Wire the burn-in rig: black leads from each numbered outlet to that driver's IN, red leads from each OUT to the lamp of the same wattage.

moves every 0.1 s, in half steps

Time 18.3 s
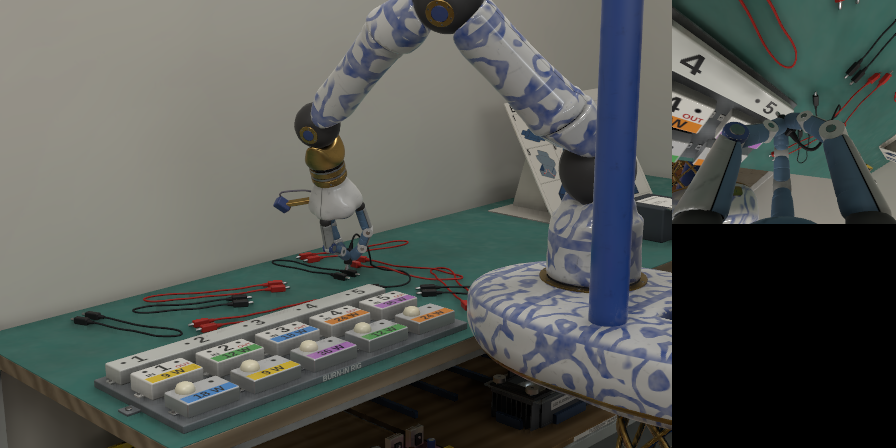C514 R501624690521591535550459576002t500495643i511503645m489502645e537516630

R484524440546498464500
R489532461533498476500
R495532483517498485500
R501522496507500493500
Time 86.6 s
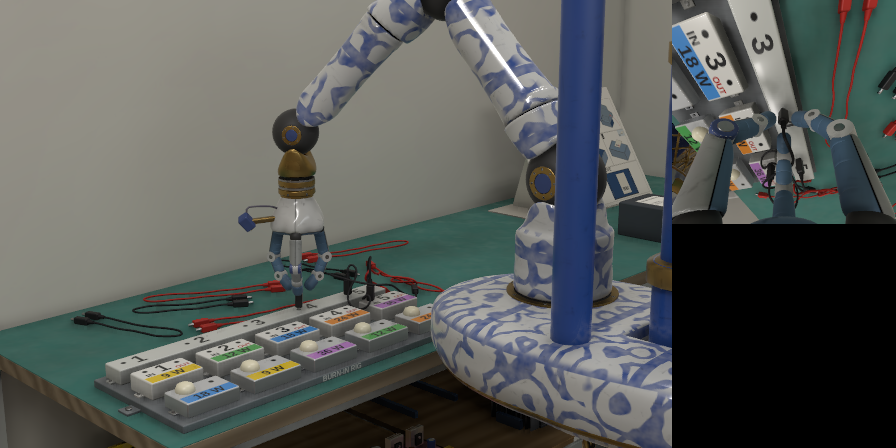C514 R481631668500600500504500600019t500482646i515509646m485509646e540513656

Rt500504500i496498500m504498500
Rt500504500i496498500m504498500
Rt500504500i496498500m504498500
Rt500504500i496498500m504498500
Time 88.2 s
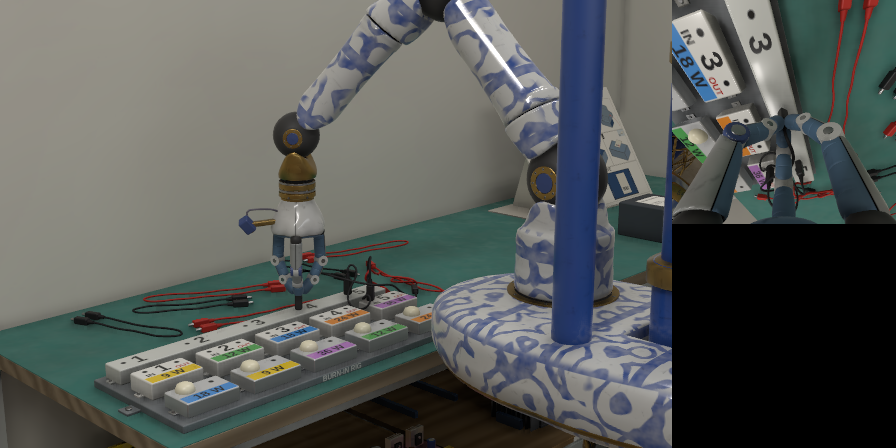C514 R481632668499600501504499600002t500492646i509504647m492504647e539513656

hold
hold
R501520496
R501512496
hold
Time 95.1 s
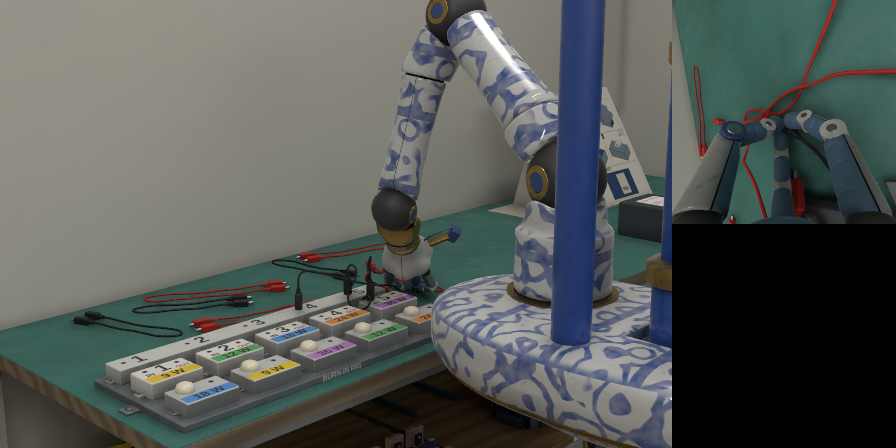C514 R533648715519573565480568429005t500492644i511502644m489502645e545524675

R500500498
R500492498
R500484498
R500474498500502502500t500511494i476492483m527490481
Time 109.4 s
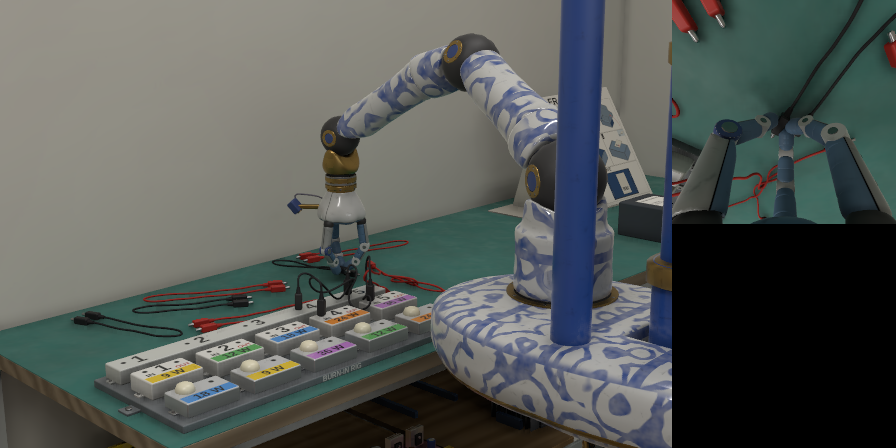C514 R499644739500600500559500580007t500484646i506507643m493507643e554544692

R496482471500430498500e518486500
R493492462500414498500e520488500
R492496460500412500500
R493500462500412500500
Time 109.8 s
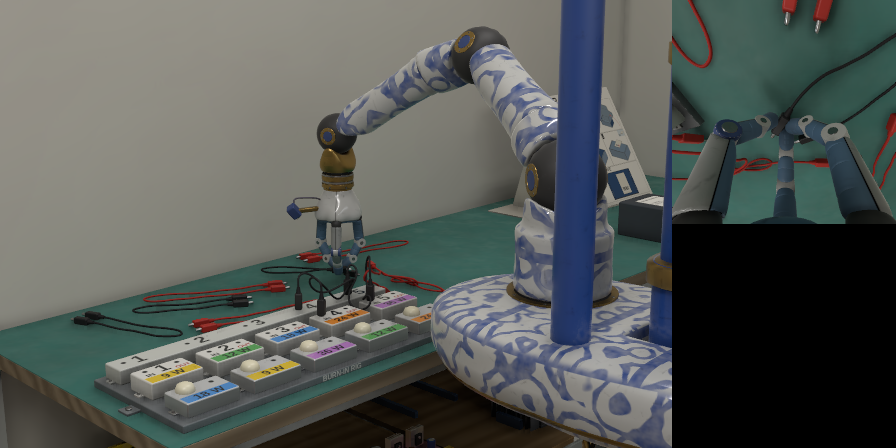C514 R497642731500600501501499600007t500484646i506507643m494507643e558541692

R493500462500412500500
R493508462500412500500
R493518464498418500500e513512509
R496524477498448500500e508518512
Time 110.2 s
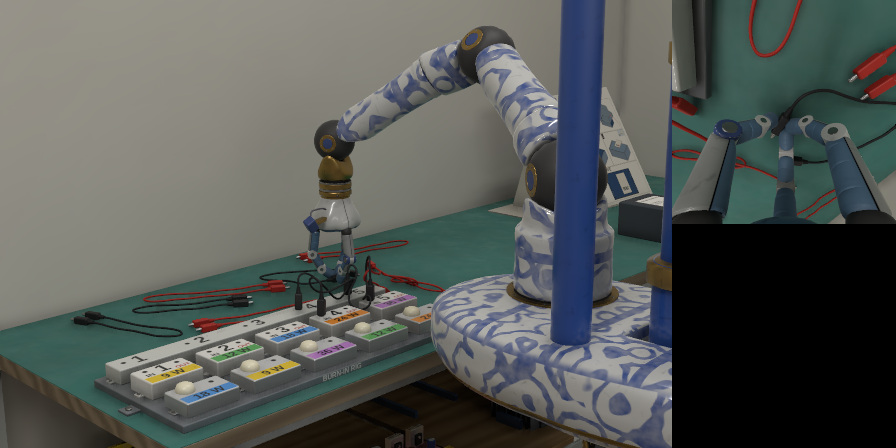C514 R496644724500600501448500586007t500484646i506507643m494507643e560541693

R500522492e500516508
R498518498
R500512500
hold
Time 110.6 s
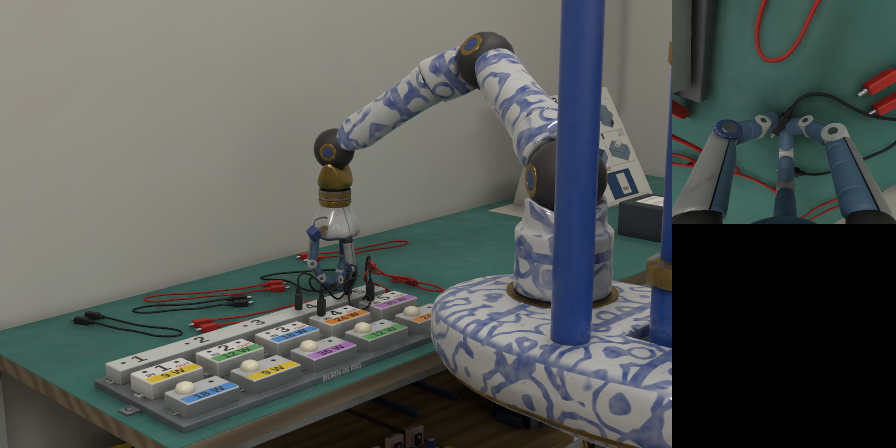C514 R496648722500600500441500581007t500485646i506507643m494507643e560543694

hold
R500500500500500498500t500507497i496495497m504496497
R498498500t500499500i500499500m500499500
R498488500i501500500m499500500
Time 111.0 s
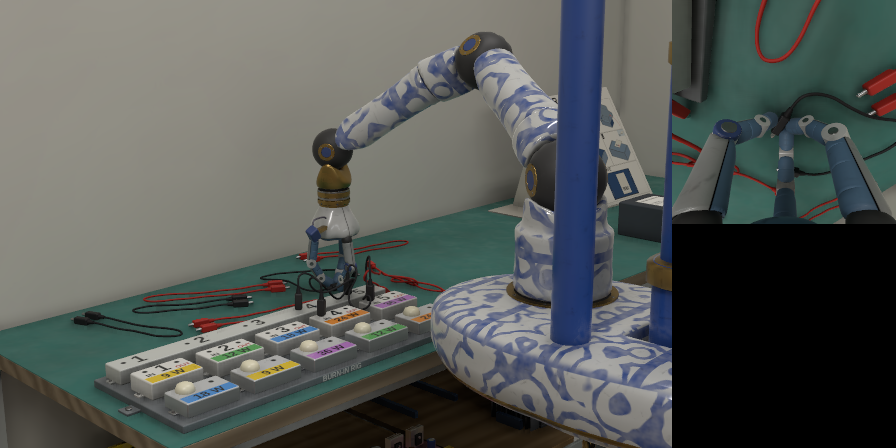C514 R496648722501600500441500581009t500483647i506508643m493508644e560543693

R500476500t500499500i502501500m499501500
R502462500t500499500i502501500m498501500
R498452502500498500500t500498499i503501500m497501500
R489442506503482495500t500495499i508503501m492503501
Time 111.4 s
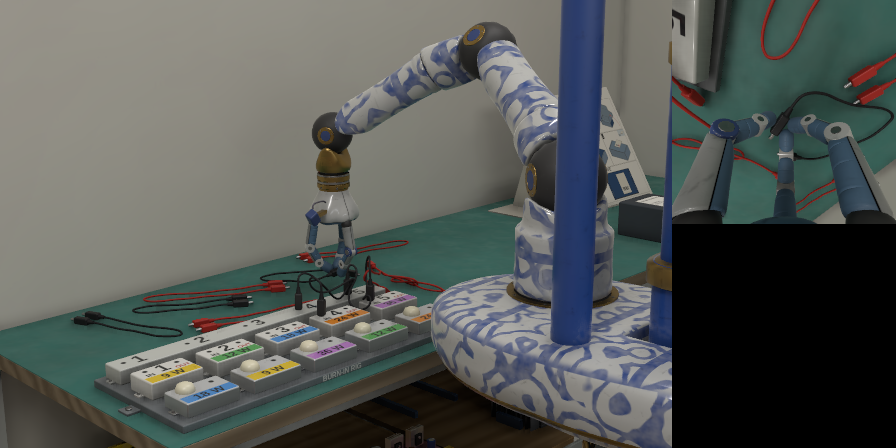C514 R496639723501600501440500580014t500481647i509509643m491509644e561539692

R477440514507464485500i509503502m491503502
R459452522511446476500t500497500i508502502m492502502e439514490
R444468527511432467500i506501502m495501502e413538489
R441486519508424461500e400548482
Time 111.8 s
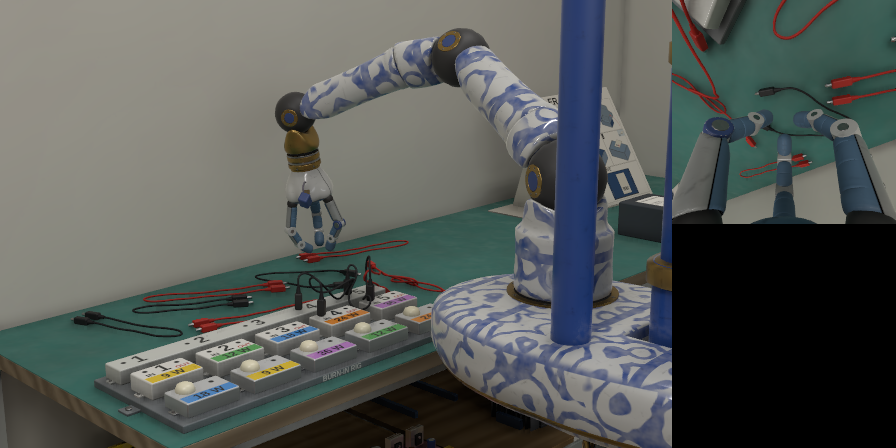C514 R486630728517598511413510548028t500477646i518511646m482511646e549542689

R446500505506422458500m498500501e401548474
R462512488503424456500e414544471
R477518473498426451500m499500500
R494524458492428447500
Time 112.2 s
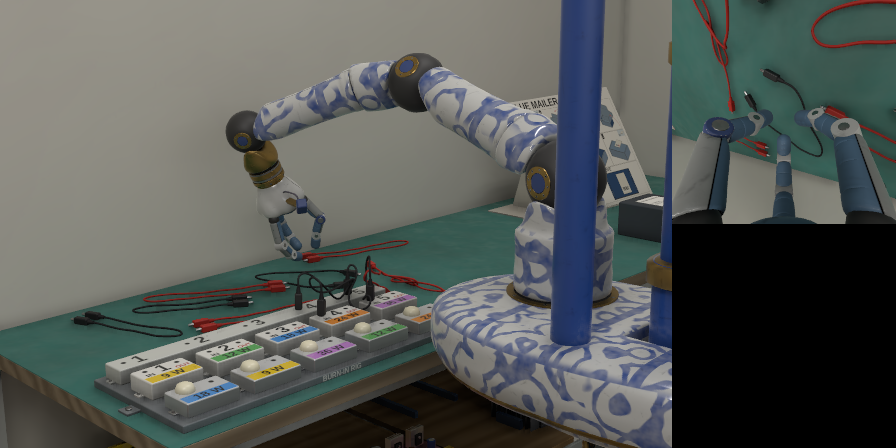C514 R480632725538588527409541496029t500477646i519511646m481511647e531551683

R510530449490430447500
R526534452489442453500
R532534462487456461500
R531530478491472474500
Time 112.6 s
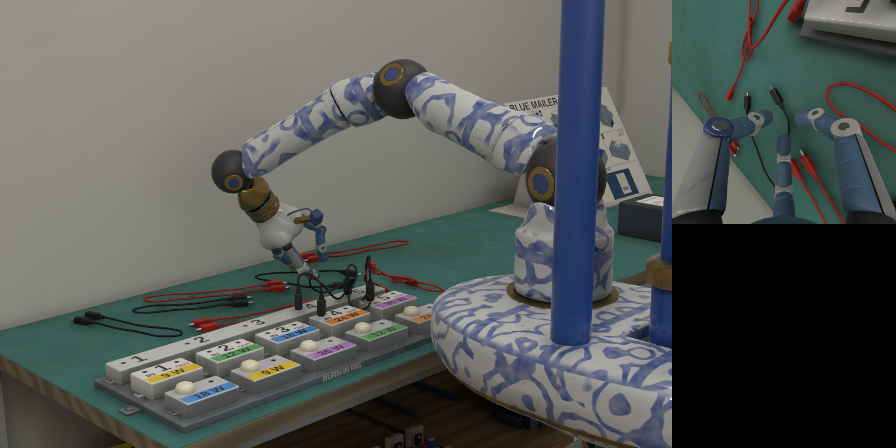C514 R486639716552576538435565460029t500477646i519511646m480511646e525553679

R522522492495486485500e501512506
R512512500497494493500
R506508501
hold
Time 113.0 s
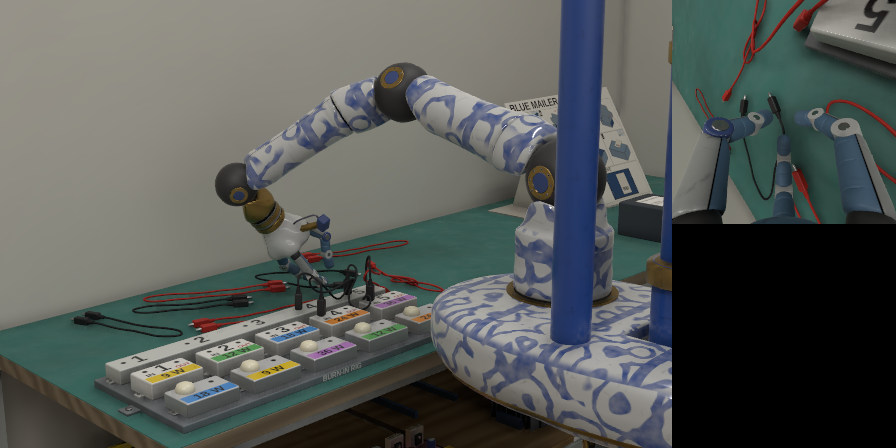C514 R489641716554574539440567456029t500477646i519511646m480511646e525554680

hold
hold
R513502517500512500500
R526504532500522500500
R531506539500526500500
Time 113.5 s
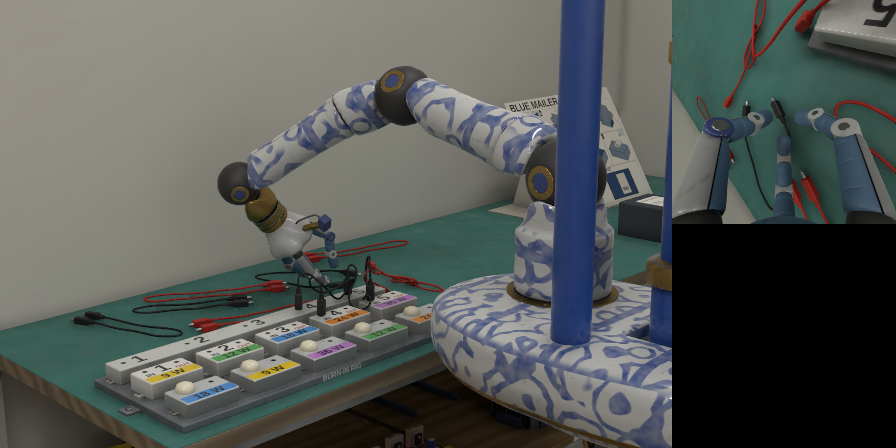C514 R491642719557574535437567461029t500477646i519511646m480511646e526556681

R530508535502524500500
R524518523502516500500
R518526512
R511524504
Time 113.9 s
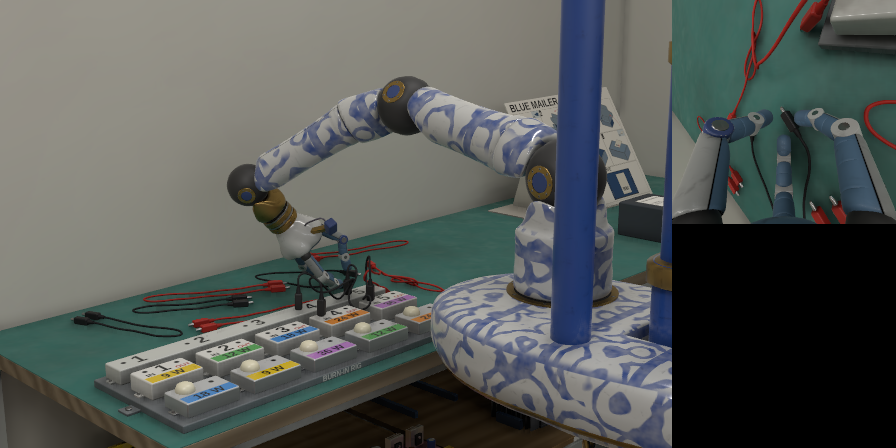C514 R496645724561574528433567469029t500477646i519511646m480511646e527560683

R506518501
hold
R502506500
Ri502503502m500503501
Ri502504502m499504501
Rt500502500i500503502m501503501
R502508500t500504500i497501501m503501501
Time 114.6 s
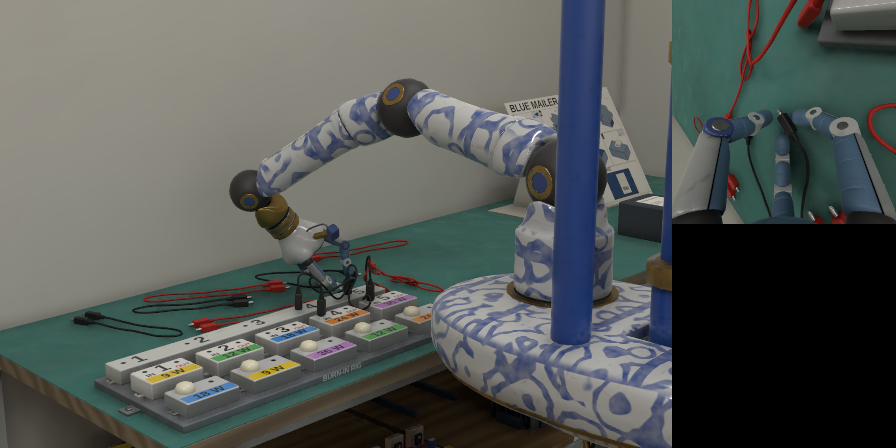C514 R497647724560574529432567469027t500477646i519508645m481509646e527561684

R502510500t500504500
R502510500t500504500i497501501m503501501
Rt500504500i497502501m503501501
R502508500t500504500i497502501m503502501
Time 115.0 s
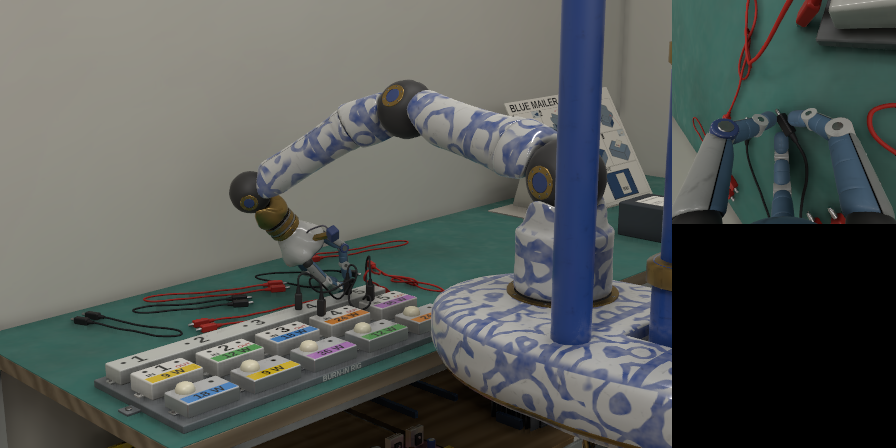C514 R497648724560574529432567469019t500482646i515505645m484505645e527562684

Rt500504500i497502501m504502501
Rt500504500i497502501
Rt500504500i497502501m504502501
Rt500504500i501505501m499505501
Rt500503498i495502499m505501499
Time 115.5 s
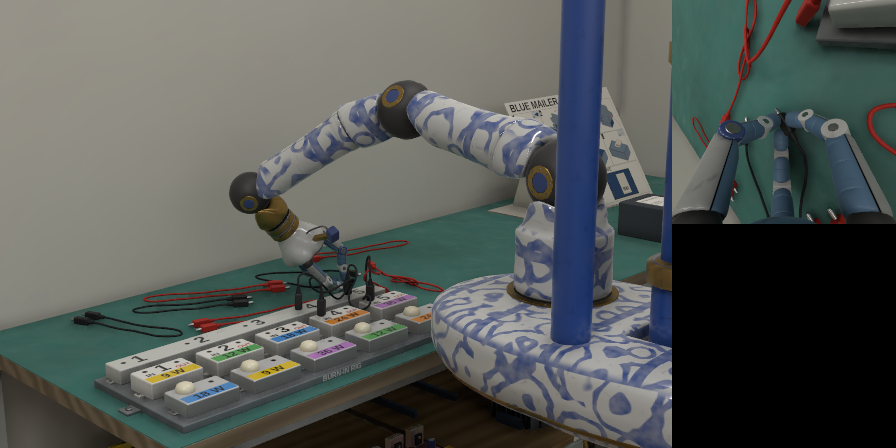C514 R497648724560574529433567469011t500487647i513503645m487504645e527562683

Rt500511493i486496492m515496492
Rt500518489i477490485m524490485
Rt500518489i476490483m525490483
Rt500517490i476490484m523490484
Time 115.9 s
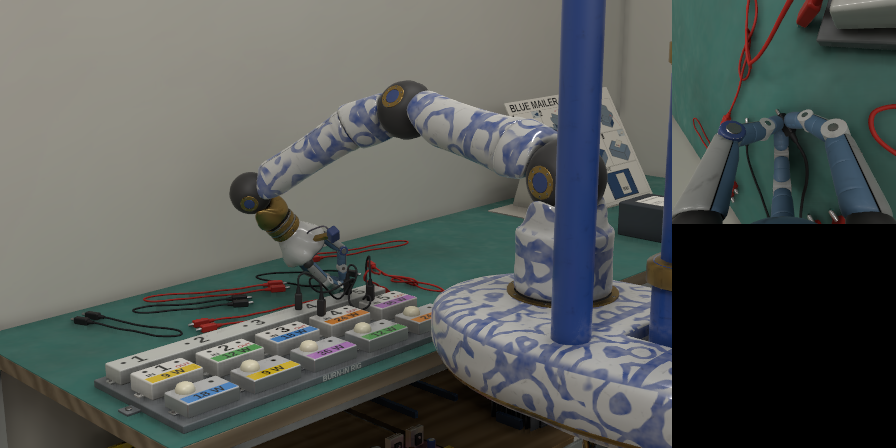C514 R497648725561574529433567469005t500491644i512502644m489502644e527562684

hold
Rt500514492i475491483
Rm523491484
hold
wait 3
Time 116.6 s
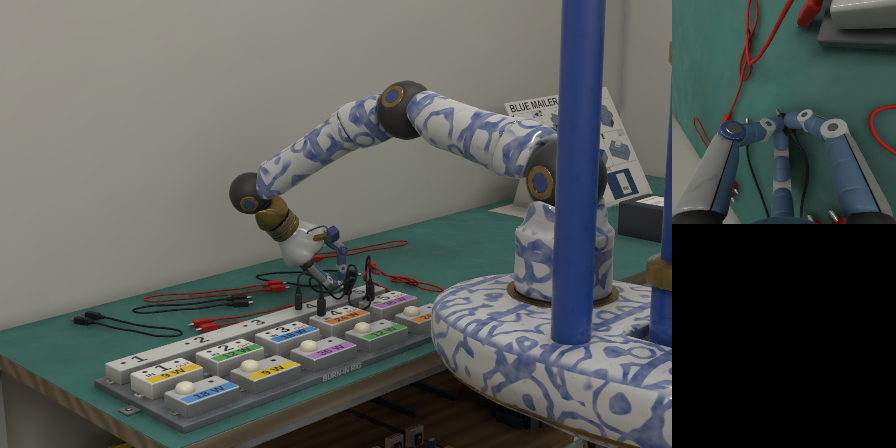C514 R497648725561574529433567469005t500492643i512502644m489502644e526562683

R500502500
R500496500t500513493i474491483m524492484
R500486500
R500478500
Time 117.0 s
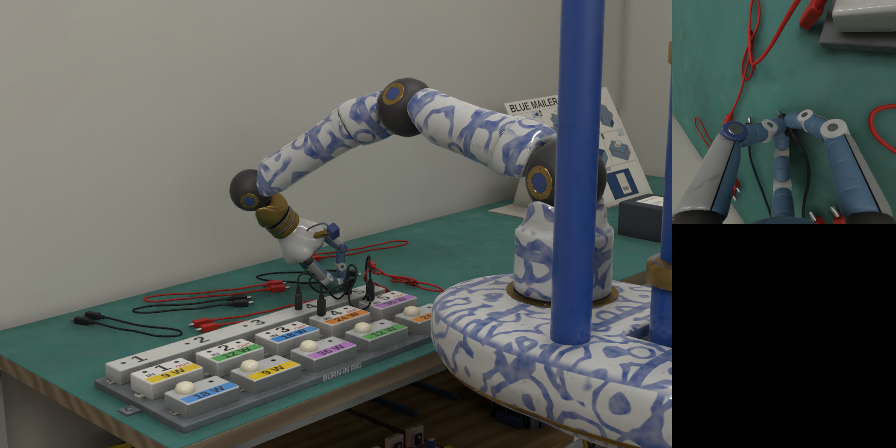C514 R497646725561574529433567469003t500494642i512503645m490503644e527561683

R495468497505506505500t500509495i473491481m524491483e508482502
R487458495516514511500
R470452486530524522500
R449452469541534531500m525491483
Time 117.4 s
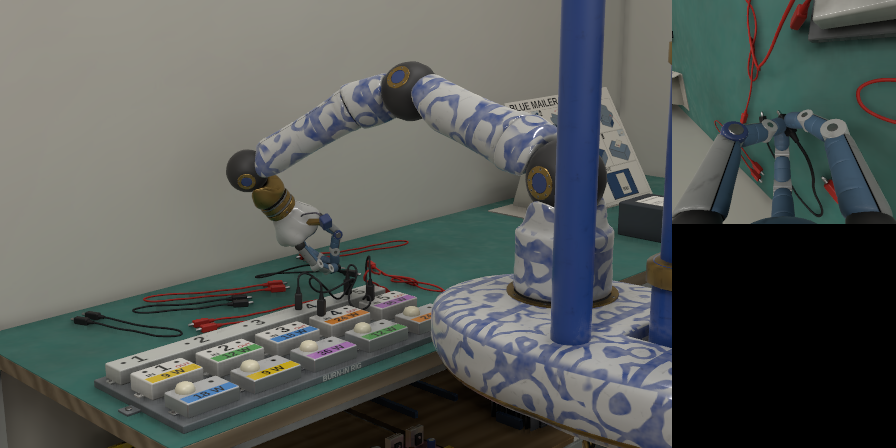C514 R492637722555576533422561489003t500494643i512503645m490503644e528554682

R432454452545542538500
R424460434548548544500t500508496i472492481e479458461
R423466417547550548500e478460457
R425472407545550552500e477460453
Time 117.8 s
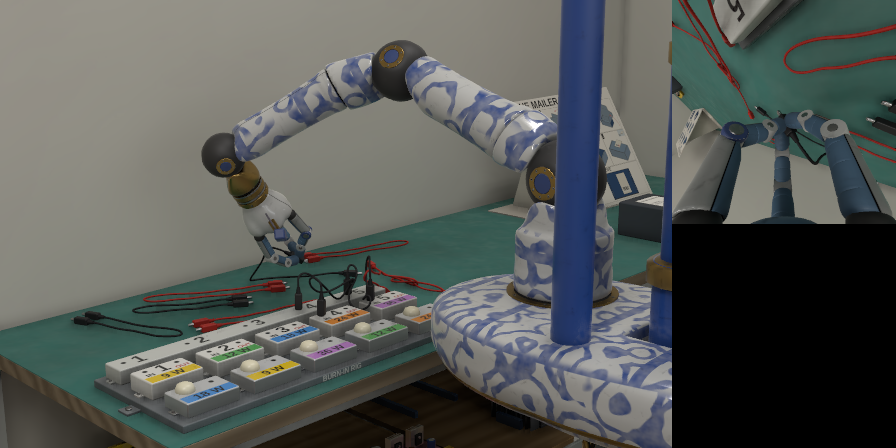C514 R476629707542580543411528535003t500494643i512503645m490503644e524545674

R434476401540550553500e478458449
R442478394536550552500i471492480m526492482e478460445
R451482390532548553500e480462445
R460486386530548555500e483464442
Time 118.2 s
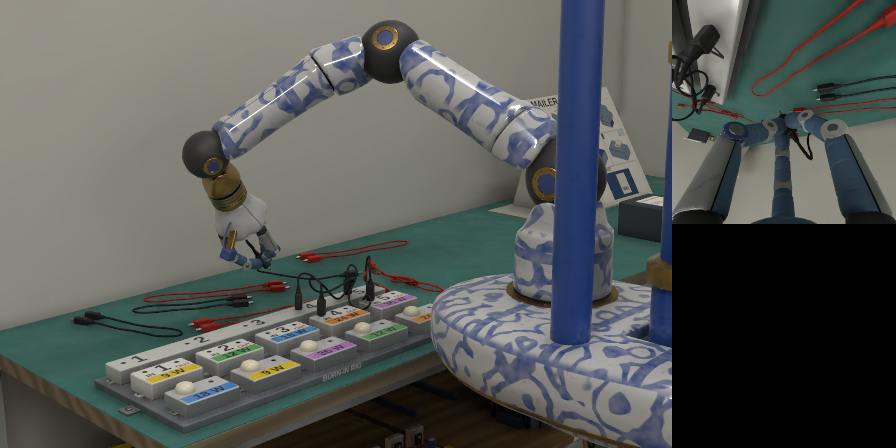C514 R464625685527581552427482566003t500495643i512503645m490503644e519536662

R469488382527548556500t501507497e486464440
R477492379524548556500e486468438
R486498387520544555500e487474440
R494506397516540552500e491480445
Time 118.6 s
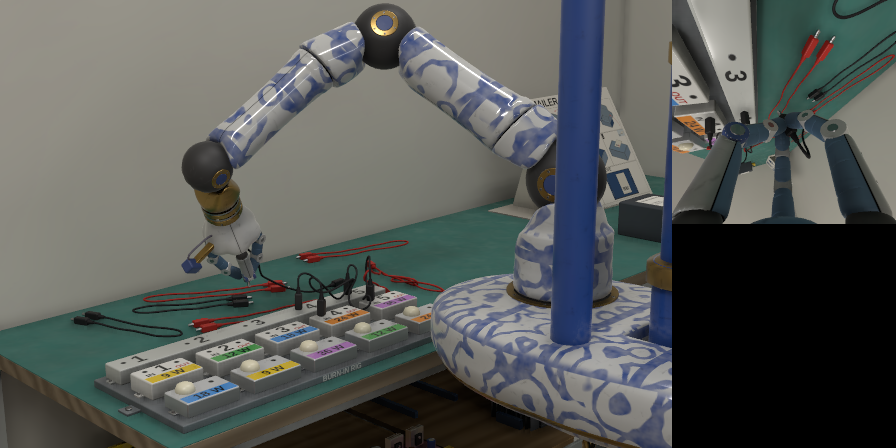C514 R460624660512580559467447578003t500495643i512503645m490504644e516530649

R501512413513536547500t501506496i470493479
R506520430508532540500
R506524452506526532500t501505497i471493479m527492481
R504526472504516521500t501505497i471493480
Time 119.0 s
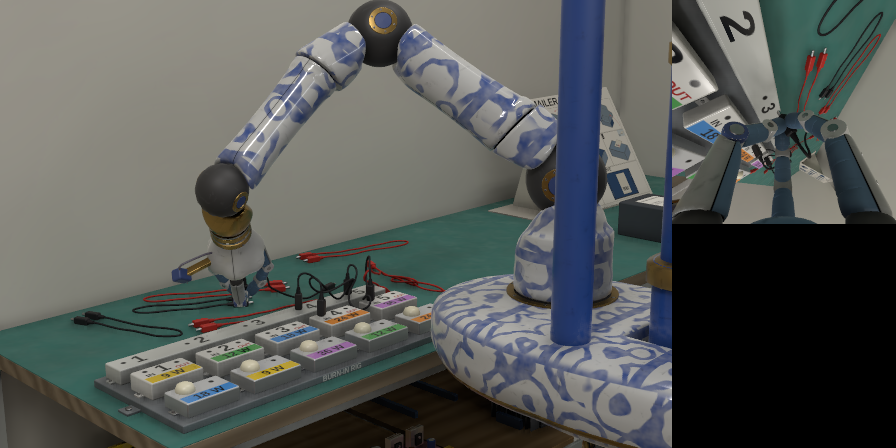C514 R461628647503578563499437578003t500494643i512503645m490503644e514528640

R502520488502508511500t501505497
R503510496i471493479
R500504498t501504498
R500500500t501504498i470493479
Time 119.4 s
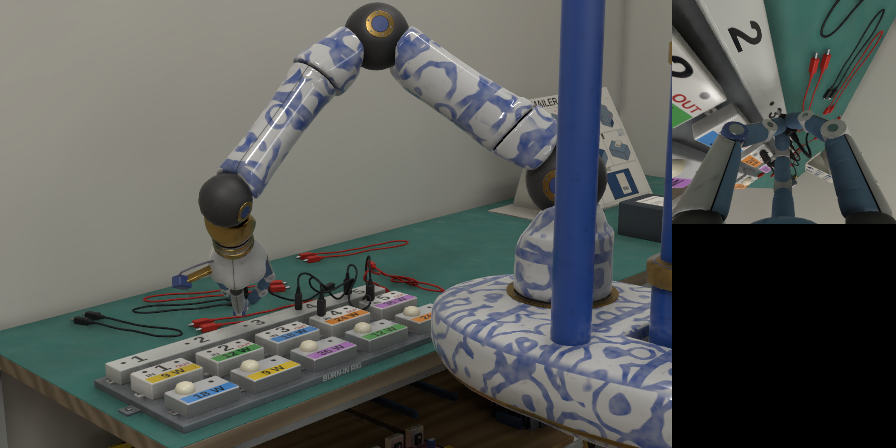C514 R461631646502578563503437578003t500494643i512503645m490503644e513529638

Rt501504498
Rt501504498
Rt501504498i470494479
R500500500t501503499
Rt501503499m527493481
Rt501503499
Rt501503499
R500508502497500495500t501503499
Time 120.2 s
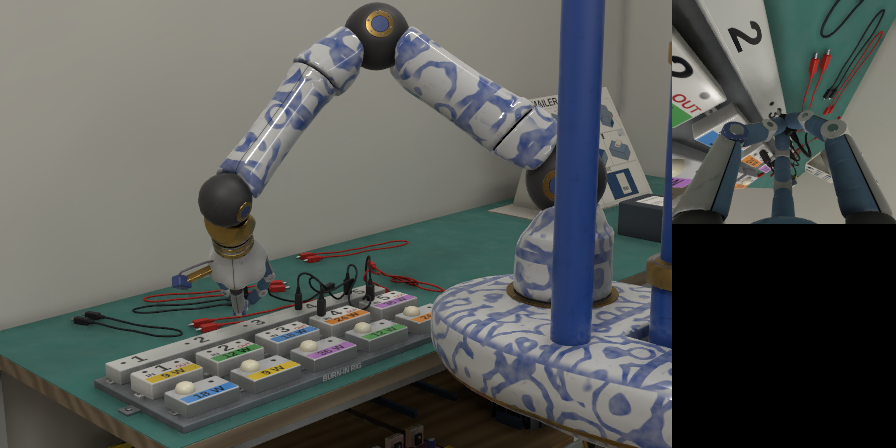C514 R461631646503578563503437578003t500494643i511503645m490503644e513529638

R499522506495500487500t501503499i470494478
R499526506495500487500t501503499
R498520502497500493500t501503499i469494478
R500514500t501503499
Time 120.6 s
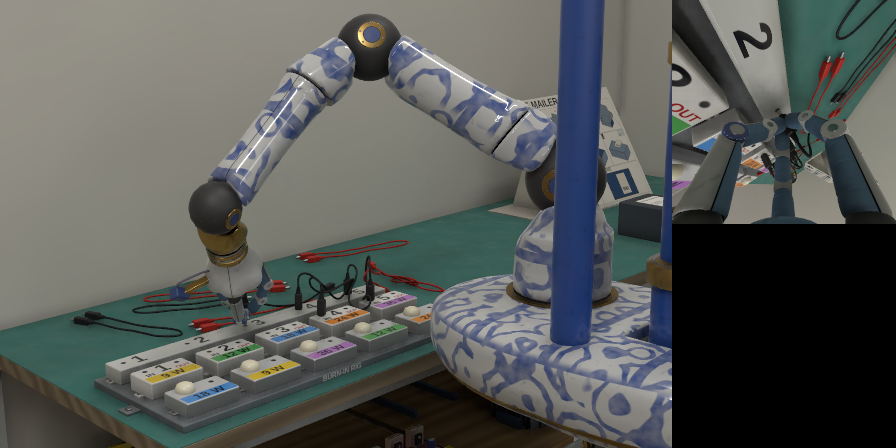C514 R461635647508579561498439579003t500494644i511503645m490503644e510533640

R500514500t501503499
R500516500t501502499
R500518500t501502499
R500516500t501501499
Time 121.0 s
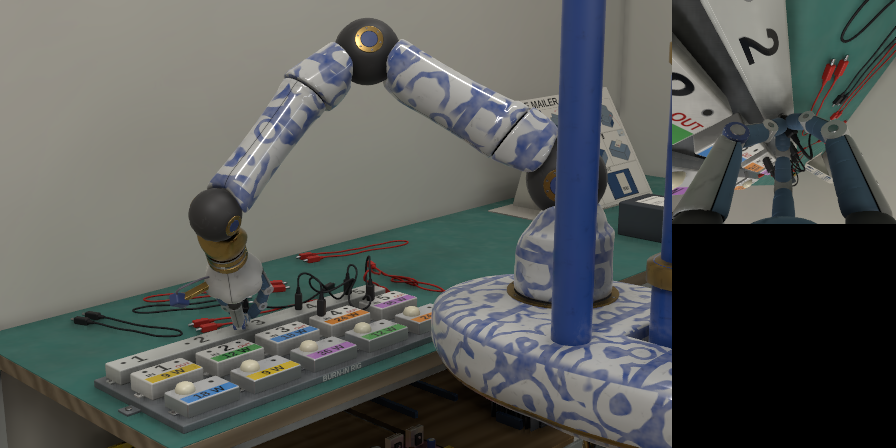C514 R461637646508579561498439579003t500495643i511505645m489504644e509534639

Rt501501500m528493481
R502508502t501501500
Rt501501500
Rt501501500
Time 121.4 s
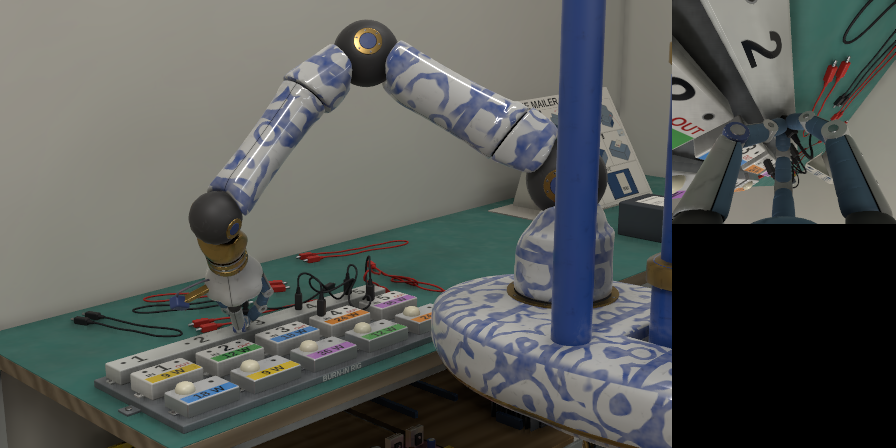C514 R461638646508579561498439579003t500495643i511505645m489505644e509535639

Rt501501500
Rt501501500
Rt501501500
Ri471490478m527492481
R500504502i485495492m513496493
R500502500t500499500i499500500m501500500
R501494496i501501500m499500500e501500504
R500484492t500498500i501501500m499501500
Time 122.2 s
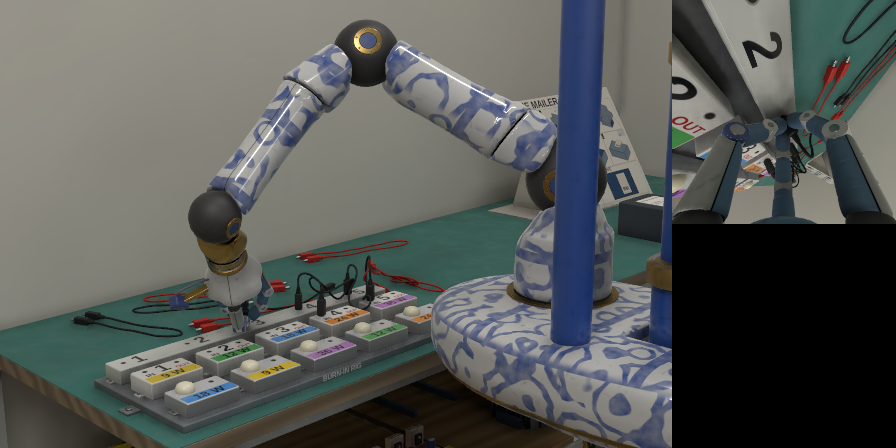C514 R461638646508579561498439579006t500494643i513505646m488505645e509535639

R499472485t500497500i501501499m499501499
R498460481t500496500i502502499m498502499
R493454493t500489502i506505501m494505501
R487448512t500488503i505504502
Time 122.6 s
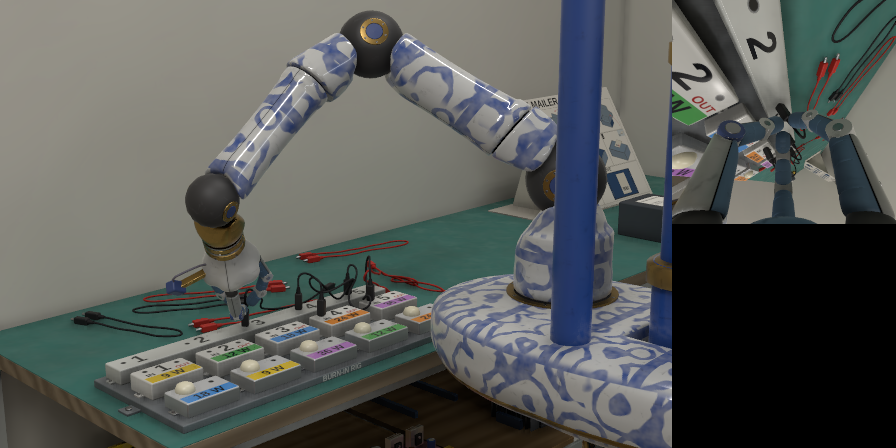C514 R460630643508579561498439579013t500489644i515507645m485507644e511531638

R485454544499484485500t500490503m496503502
R484470578495460462500m498502501e514502544
R493490598491442445500t500497501i501501500
R502502604490434439500
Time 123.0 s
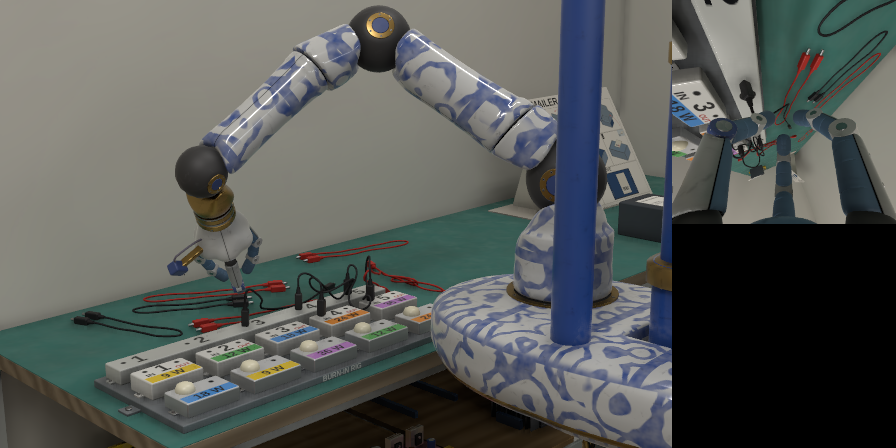C514 R457623658512579560465447577026t500479647i519510647m481511646e514531646

R510508602488428436500
R517512597486430438500
R525514591486430438500e518516553
R531518588484430436500
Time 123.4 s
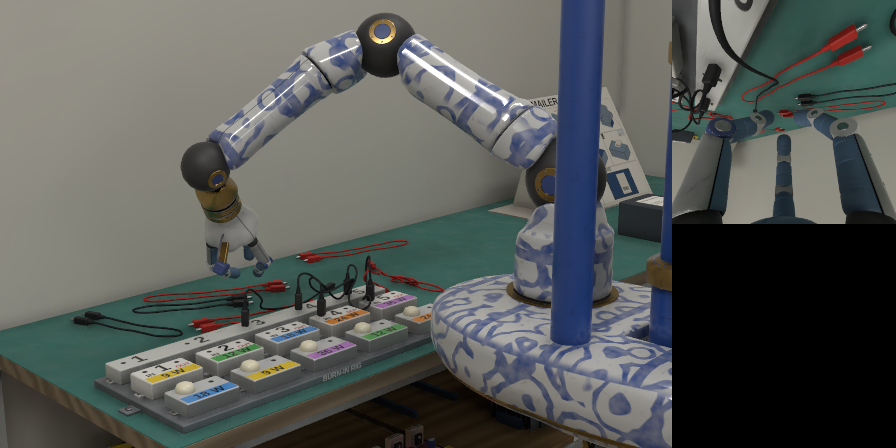C514 R460626678517578560414482548028t500478647i519511647m481511646e517534657

R538520583482430435500
R544520578480430437500
R549520571480432439500
R554522566478432436500e529510540
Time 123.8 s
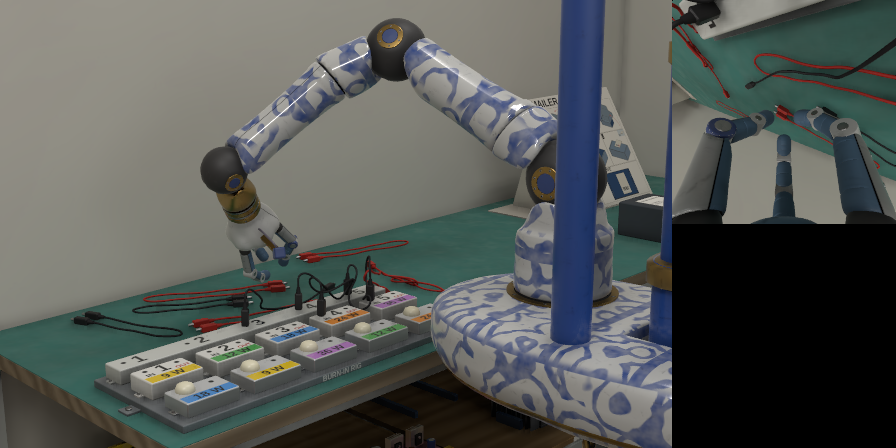C514 R469630695523577560405530498028t500478647i519511647m481511646e522536666

R559524563478432436500e531512541
R562526557476432438500
R560528549477438442500
R553528539478446449500
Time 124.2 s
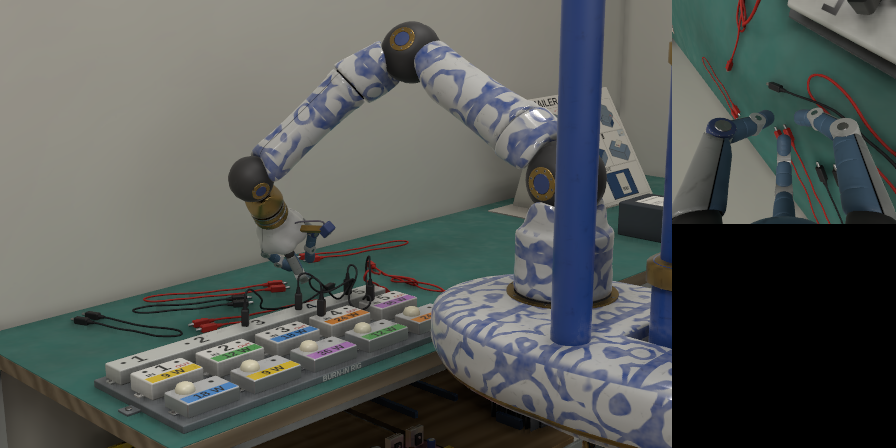C514 R482636708528575560439562451028t500478647i519511647m481511646e528538673

R541526531484460460500
R528522522489474475500
R515514515494488489500
R507508507499496496500
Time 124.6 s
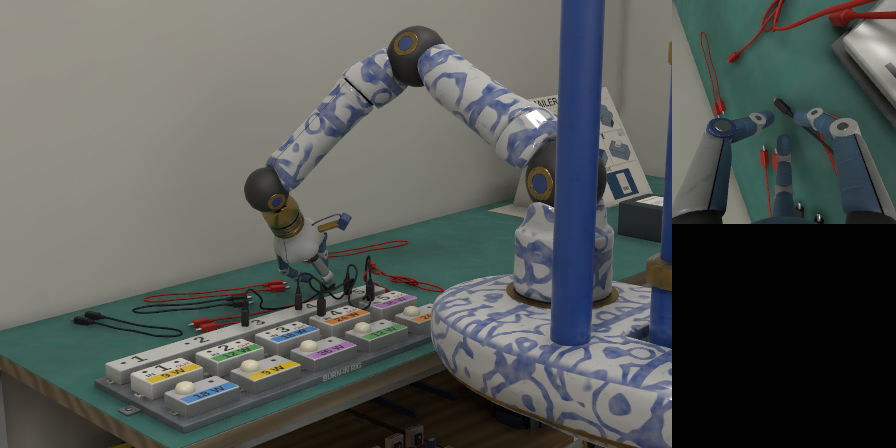C514 R488640713531575559465567434028t500478647i519511647m481511646e530540677

hold
hold
hold
R514506521500496500500
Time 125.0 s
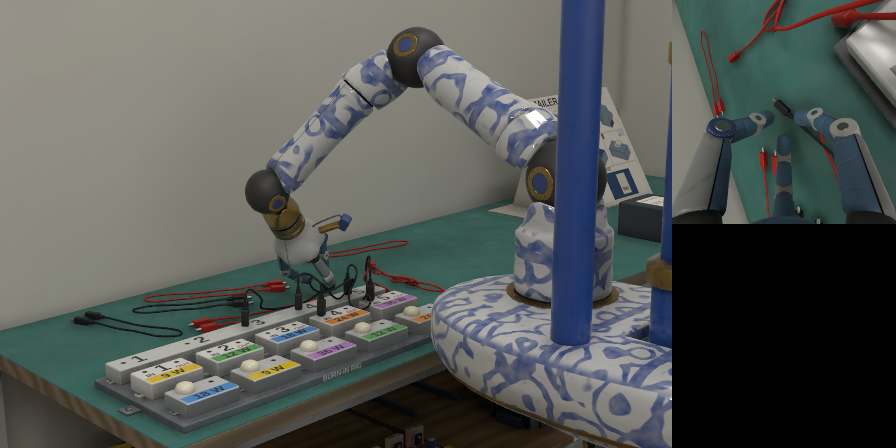C514 R489641713531574559466567434028t500478647i519511647m481511646e530540677

R525514540500494502500e524504521
R523522537500496502500
R512528523
R504524509
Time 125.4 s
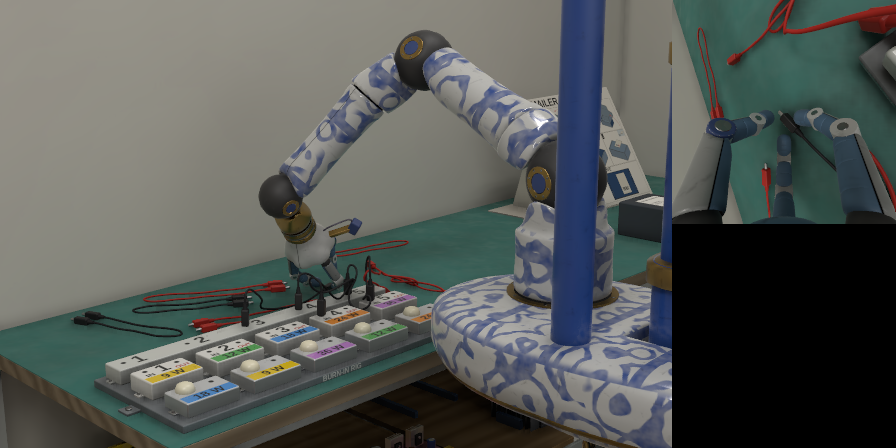C514 R492645720529575560467567433028t500478647i519511647m481511646e533542680

R501518504500498500500
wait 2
R502506502i500504501m499502501
Rm499503502
Rt500503500i498503502m501502502
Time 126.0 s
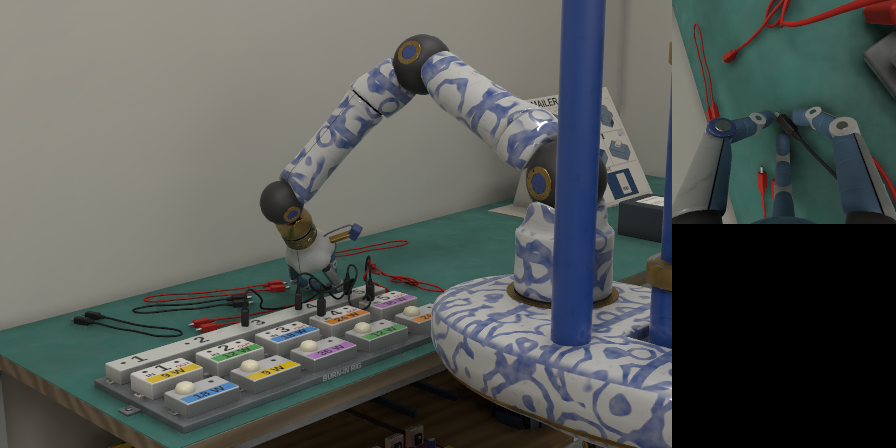C514 R492647720529575560468567433026t500478647i519508646m482509645e533543681

R502508502t500505500i496501501m503500501
R502510502t500505500m503500501
R502510500t500505500i496501501m504500501
R502508500t500505500i496501501m504501501
